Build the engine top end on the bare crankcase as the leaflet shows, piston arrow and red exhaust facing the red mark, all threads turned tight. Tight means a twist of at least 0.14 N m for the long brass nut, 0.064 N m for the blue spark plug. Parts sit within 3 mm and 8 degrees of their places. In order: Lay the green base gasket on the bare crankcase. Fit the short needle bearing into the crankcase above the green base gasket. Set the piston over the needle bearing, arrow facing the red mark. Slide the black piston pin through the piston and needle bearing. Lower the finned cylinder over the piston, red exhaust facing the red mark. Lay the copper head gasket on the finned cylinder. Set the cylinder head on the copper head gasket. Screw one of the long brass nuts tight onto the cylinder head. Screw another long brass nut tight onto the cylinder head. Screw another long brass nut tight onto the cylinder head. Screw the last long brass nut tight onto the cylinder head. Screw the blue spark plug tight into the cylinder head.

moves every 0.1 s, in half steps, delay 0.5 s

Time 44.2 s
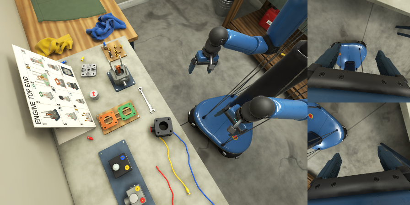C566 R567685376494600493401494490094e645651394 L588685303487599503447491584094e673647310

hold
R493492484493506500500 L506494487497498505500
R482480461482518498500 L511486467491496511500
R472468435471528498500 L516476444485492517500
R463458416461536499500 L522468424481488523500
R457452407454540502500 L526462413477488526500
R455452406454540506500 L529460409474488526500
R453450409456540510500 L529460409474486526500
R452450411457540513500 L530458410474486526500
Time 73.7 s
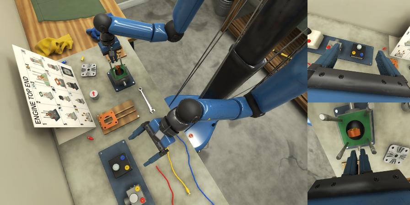C566 R453686392503600495412500452011e529644404 L491652269432559456446500584094e603647312

R453508485489504495540
R428512479484506492540
R413516469480508490540
R410518455480508490539
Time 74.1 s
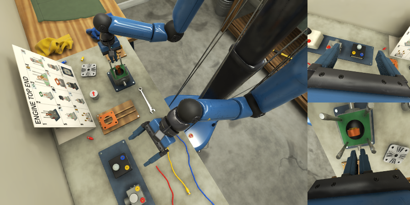C566 R453686392503600496412500452011e529644404 L491652268432559456446500584094e603647312

R418518442479510492500
R443516422479510492500
R468516404479508492500
R490516395478508493500
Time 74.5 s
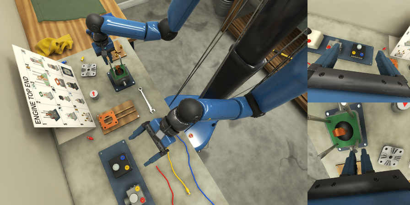C566 R441689388507599486411500455030e513639403 L491652269432559456446500584094e603647312

R504514396478508493500
R508512413480508494500
R505508435486506496500
R505504465
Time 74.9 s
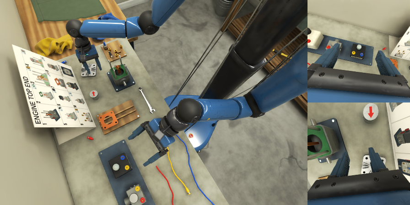C566 R425693370514594468407501462060e495628399 L491652269432559456446500584094e603647312

R502500489497502501500
hold
hold
R503514495
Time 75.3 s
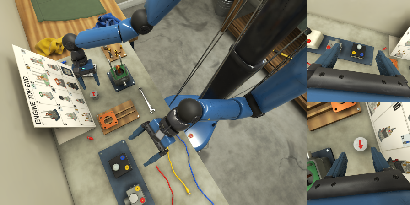C566 R426696351516588455406500467062e492625394 L491652268432559456446500584094e603647312

R504528490
R503530488
R504526490
R504524493
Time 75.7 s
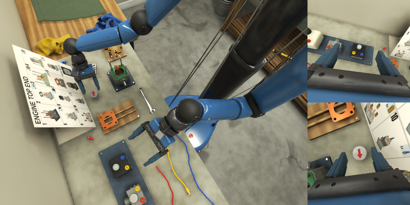C566 R426696350515587454405500468062e493625394 L491652269432559456446500584094e603647312

R501520494
R500510496
hold
hold
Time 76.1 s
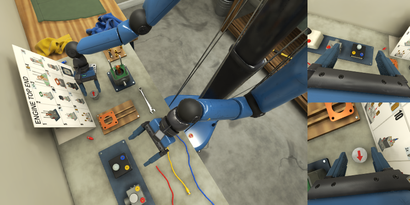C566 R427702348516587454405500468062e490623392 L491652268432559456446500584094e603647312

hold
R500500500500500500478
hold
hold
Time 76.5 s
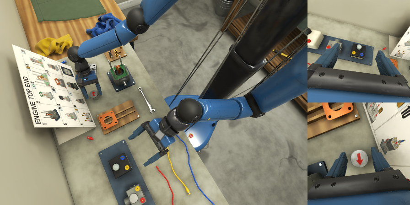C566 R427705347515587454405500468062e489621391 L491652269432559456446500584094e603647312

hold
hold
hold
hold
hold
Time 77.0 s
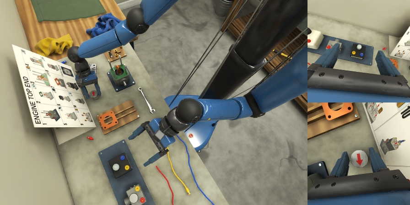C566 R427705347515587454405500468043e489621391 L491652269432559456446500584094e603647312

R504478505500508500500
R508456510500514500500
R515446514500524500500
R520440517498534499500
R522440521498540499500
R523432524500548500500
R528418527500556500500
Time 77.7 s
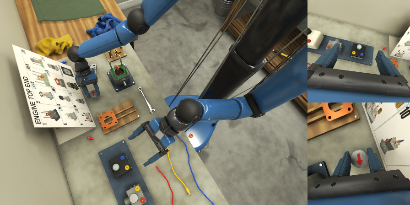C566 R428701348513588453404500473043e495627393 L491652268432559456446500584094e603647312

R534412533498560499500
R537412539498564499500
R544418546501566498500
R553430555501566498500
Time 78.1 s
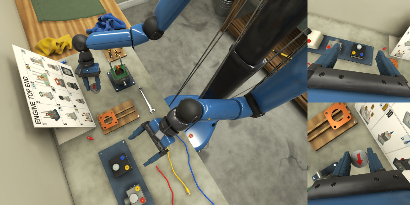C566 R432687352498587452400499504043e511637398 L491652269432559456446500584094e603647312

R562454563500564500500
R569484571500564500500
R563512565500556500500
R545536545500538500500
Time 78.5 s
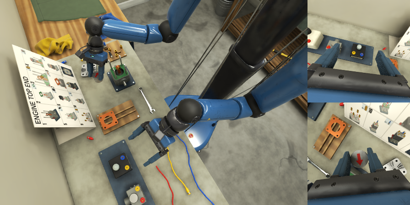C566 R439670360478587456410499544043e528644401 L491652268432559456446500584094e603647312

R523550524500520500500
R508552510
R502540501
hold
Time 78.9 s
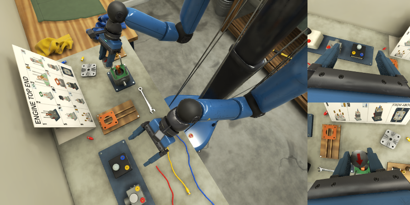C566 R452662374460587471441500581043e548647406 L491652268432559456446500584094e603647312

R500502500
hold
hold
R500498500
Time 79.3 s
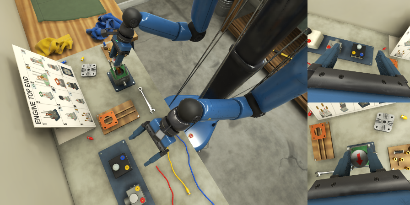C566 R457672378457587477452500588043e557647408 L491652269432559456446500584094e603647312

hold
R498498499
hold
R500498500
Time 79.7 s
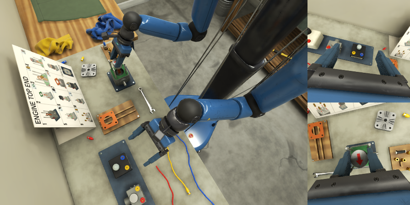C566 R457674378457587477452500588043e557647408 L491652269432559456446500584094e603647312

hold
hold
R499506502
R499514502501500498500
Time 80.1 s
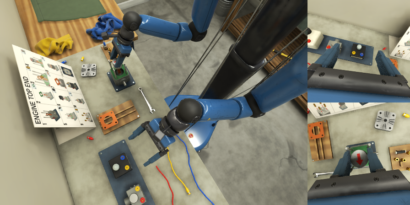C566 R457673378457587477452500588043e557647408 L491652269432559456446500584094e603647312

R500516500
R500512500
R503506499
R504502498
R501504498
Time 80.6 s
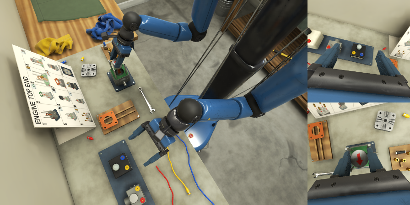C566 R457675378457587477452500588043e556647408 L491652269432559456446500584094e603647312

R500508500
R500506500
hold
hold
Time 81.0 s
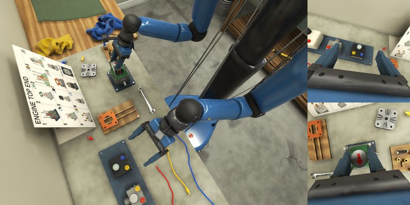C566 R457677378458588477452500588043e557647408 L491652269432559456446500584094e603647312

hold
hold
hold
R503500499
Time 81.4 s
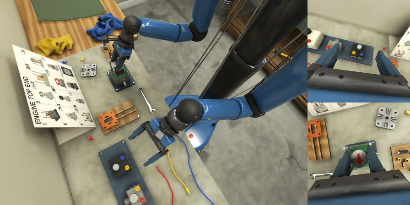C566 R457678378458588477452500588043e557647408 L491652269432559456446500584094e603647312

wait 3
R499504502
R499510502
R499512502500502500500
R501510503
R502508501
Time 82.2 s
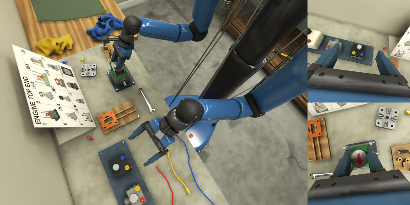C566 R457678378458588477452500588043e558647408 L491652269432559456446500584094e603647312

hold
R500502500
hold
hold
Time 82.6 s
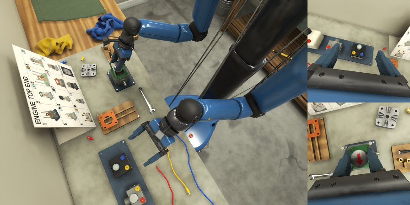C566 R457681378457588477453500588043e558647408 L491652269432559456446500584094e603647312

R500500500500500500512
hold
hold
hold
hold
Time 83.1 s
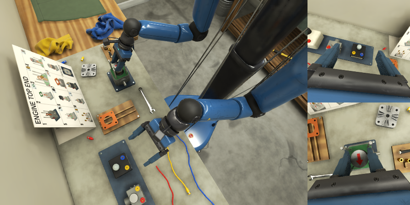C566 R457681378457588477453500588043e558647408 L491652269432559456446500584094e603647312

hold
hold
hold
hold
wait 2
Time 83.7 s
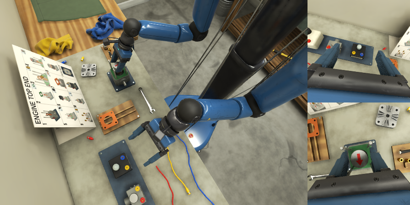C566 R457682378458588478453500588055e558647408 L491652269432559456446500584094e603647312

R507478504
R510454504498498503500
R492436486492486514500
R469424466484474525500
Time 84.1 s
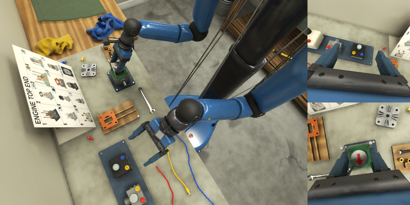C566 R457682378458588478453500588055e558647408 L491652269432559456446500584094e603647312

R456418458479470529500
R456420458477472528500
R462432462480476525500
R472450473484482518500
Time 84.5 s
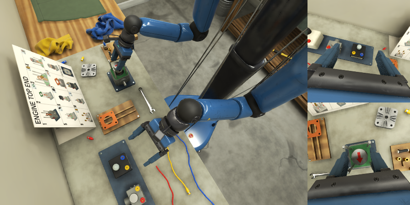C566 R458675378456586475451500587055e558646408 L491652269432559456446500584094e603647312

R488472485490490508500
hold
hold
hold
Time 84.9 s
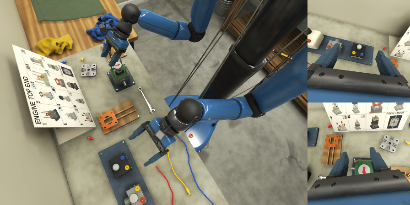C566 R448656368446568451432500573055e552647407 L491652268432559456446500584094e603647312

hold
hold
R498502499
hold
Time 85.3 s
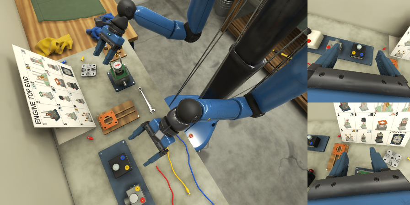C566 R446652367446564445429500570055e550647406 L491652269432559456446500584094e603647312

hold
hold
B499499500
B497494500
B494488500
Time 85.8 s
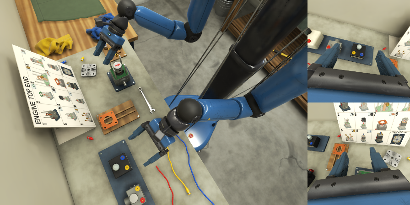C566 R446653366446564445429500570055e550647406 L491652269432559456446500584094e603647312

B490482500
R499500509 B486477499
B483472499
B482467500
B480464500
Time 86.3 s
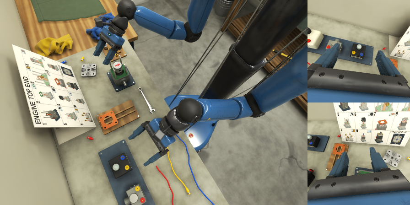C566 R446653367446564446429500570055e550647409 L491652270432559456446500584094e603647315

B478462500
B477461499
B477459499
B477459499
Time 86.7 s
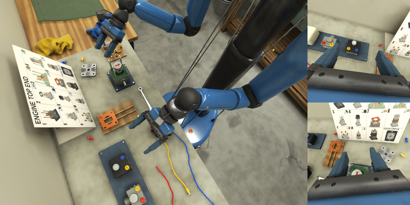C566 R446653381446564446429500570055e551647423 L491652283432559456446500584094e603647329

B477460500
B478462500
B480464499
B482468499
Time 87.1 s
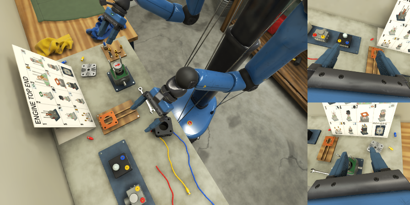C566 R446653404446564446429500571055e551647443 L491652306432559457446500584094e604647349

B484472500
B487477500
B490482500
B493489500
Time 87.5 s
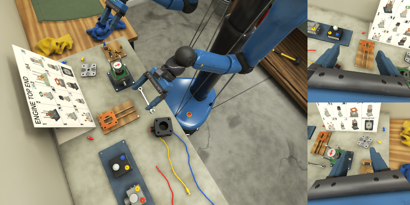C566 R447653425446564445429501571055e551647463 L492652326432559456446500584094e604647369

B497495500
hold
hold
hold
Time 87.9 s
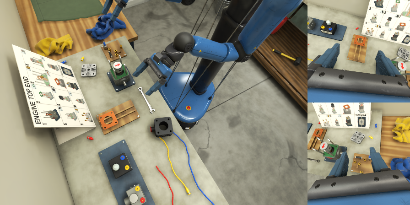C566 R447653437446564445429501571055e551647476 L492652339432559456446500584094e604647381

hold
hold
hold
hold
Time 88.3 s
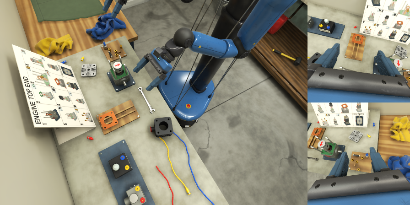C566 R447653438446564446429500571055e551647477 L492652339432559457446500584094e604647383

hold
hold
R499514490528476515466
R498530485555452532500
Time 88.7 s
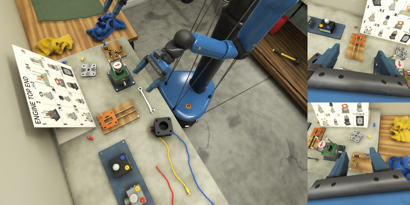C566 R447653438446564446429500571055e551647477 L492652340432559457446500584094e604647383

R497536482563442535500
R497534482564440533500
R498532480564438530500
R500534481563436528500
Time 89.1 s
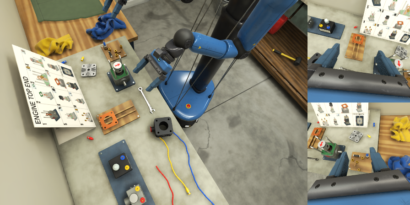C566 R447653438446565446428497569055e551647477 L492652340432559457446500584094e604647383

R500534481562434525500
R497532482560432521500
R499532483559430518500
R499532483558428517500
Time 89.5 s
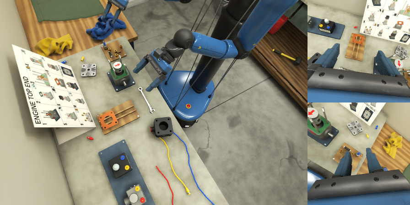C566 R446662433450576459414450511021e547647476 L492652340432559457446500584094e604647383

R500534481556426512500
R498532480556424509500
R499532483554424508500
R499532483553422505500
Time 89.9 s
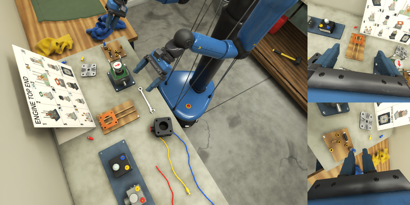C566 R446669429454584472436447445021e543646473 L492652340432559457446500584094e604647383

R499532483551422501500
R500532481550422499500
R500530481548420495500
R499530483549418490500
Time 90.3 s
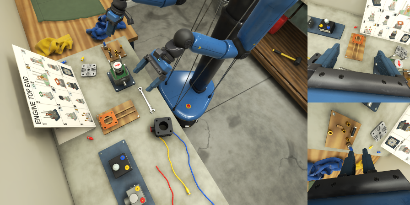C566 R446677425460590485485477404021e537645470 L492652340432559457446500584094e604647383

R499530483545418488500
R500530481543420484500
R500530481542420482500
R499530483541418481500
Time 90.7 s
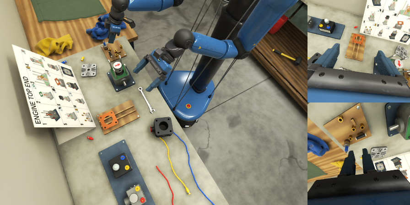C566 R445683421465594497536511407021e531644464 L492652340432559457446500584094e604647383

R499530483538416477500
R500530481536418473500
R500528481535418470500
R499526483531424470500
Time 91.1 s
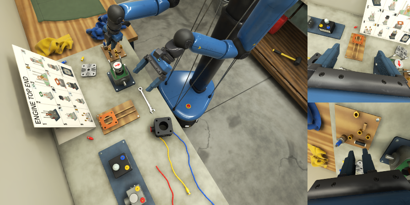C566 R445691417474596512588529462021e524640457 L492652340432559457446500584094e604647383

R500516488519454481500
R499504497506484494500
hold
hold
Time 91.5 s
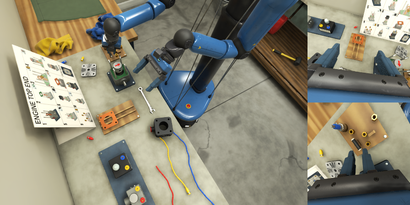C566 R445697413480595524597515521021e517635449 L492652340432559457446500584094e604647383

hold
hold
R499512502
R499524506
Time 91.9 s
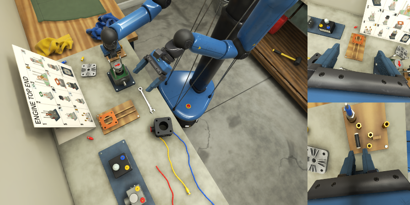C566 R445700411483594530587500549021e514632445 L492652339432559457446500584094e604647383

R497526508500502500500
R499524506
R499520506
R497518505
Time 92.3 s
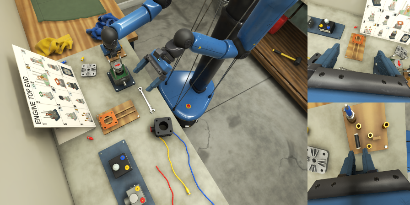C566 R445701411483594530587500548021e514632445 L492652340432559457446500584094e604647383

R499510502
hold
hold
hold
